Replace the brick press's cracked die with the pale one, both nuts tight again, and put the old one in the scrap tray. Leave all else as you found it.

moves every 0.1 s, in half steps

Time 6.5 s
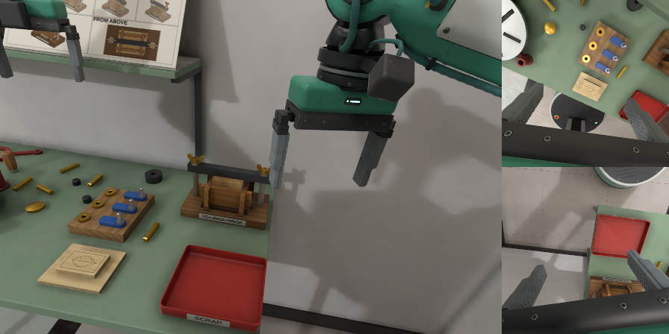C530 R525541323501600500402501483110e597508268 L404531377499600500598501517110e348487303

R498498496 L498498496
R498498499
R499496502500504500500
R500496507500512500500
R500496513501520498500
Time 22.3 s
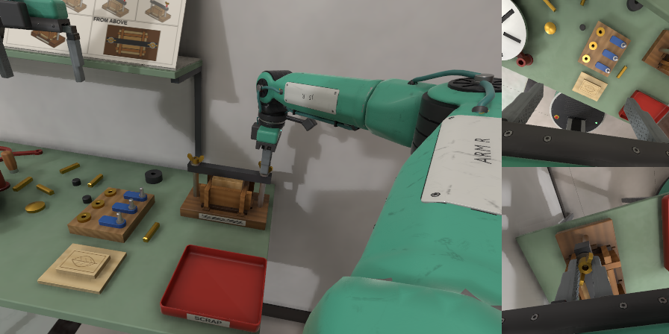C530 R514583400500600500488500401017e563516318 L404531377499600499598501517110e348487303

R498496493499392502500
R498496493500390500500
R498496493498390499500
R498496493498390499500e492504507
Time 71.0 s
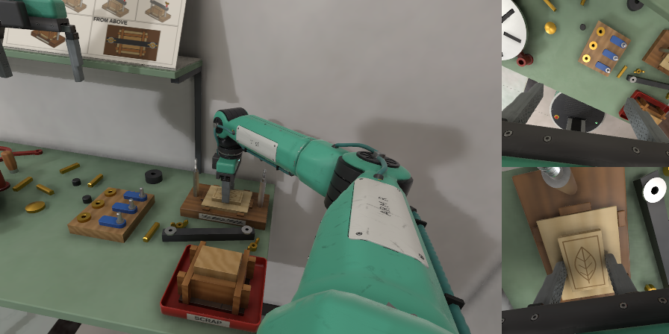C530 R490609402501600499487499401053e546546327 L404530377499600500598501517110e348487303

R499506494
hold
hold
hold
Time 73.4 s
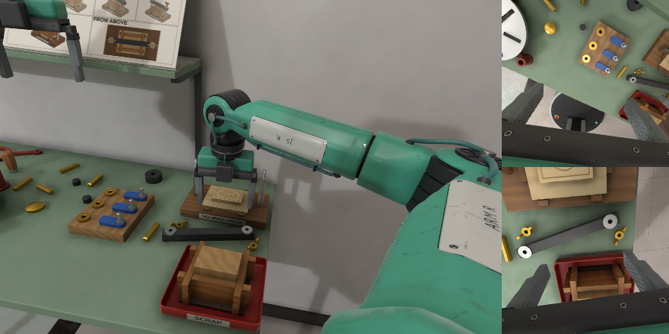C530 R491589366501600500600499504100e568536315 L404531377499600499598501517110e348487303

R496486438499424502500
R496488438499426502500
R498490436497426500500
R499494437497424500500
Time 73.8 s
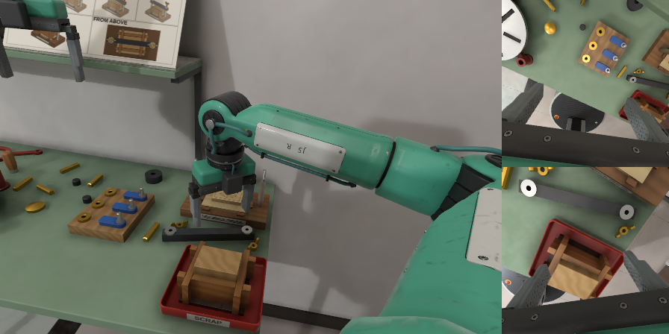C530 R491587353501600500582500557100e573535310 L404531377499600499598501517110e348487303

R499498437499424502500
R498504436500424500500e519494481
R498512439500426500500
R498522449499432502500
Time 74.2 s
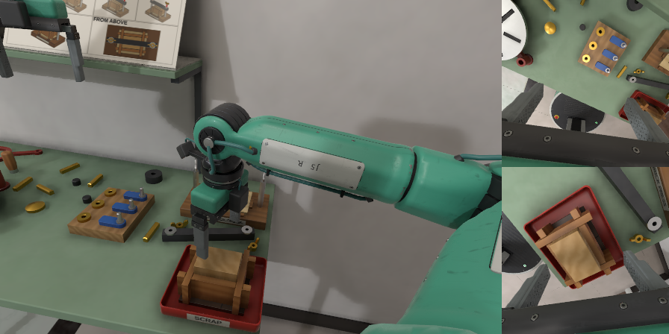C530 R491589340500600501539499592100e578534305 L404531377499600500598501517110e348487303

R499530462497440500500
R499534477498460499500
R499532492500480500500
R500520497500492500500
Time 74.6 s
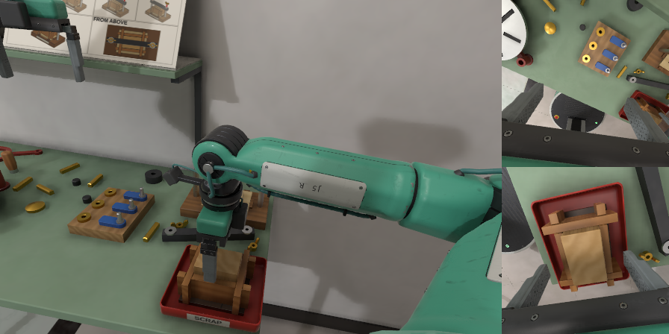C530 R491596337500600500514500599100e579537303 L404531377499600499598501517110e348487303

hold
hold
hold
R498512499
R500530497
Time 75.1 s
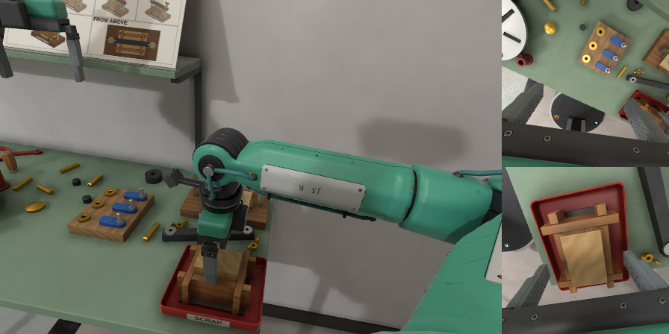C530 R491597337500600500514500599100e579538303 L404531377499600500598501517110e348487303

R500544497
R500548497
R500544497
R500538497
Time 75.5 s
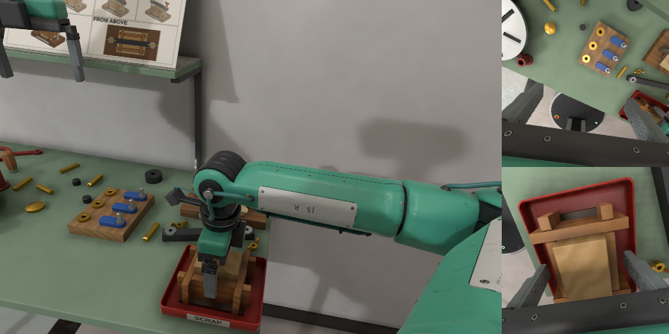C530 R492607337500600500514500599100e579542303 L404531377499600500598501517110e348487303

R500526497
R500514497500502500460
R498504499500502500460
R498502499500500500460
